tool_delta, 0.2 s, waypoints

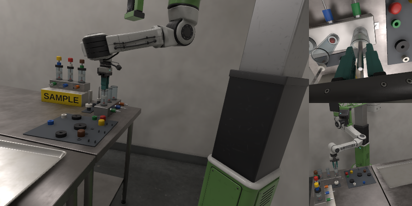R -284 197 1029, 0 100 0, -13 0 -99, 24. Base. Camera 373, 3 24 97, 99 -12 0

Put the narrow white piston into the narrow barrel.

R499499436501501499500 B500500500
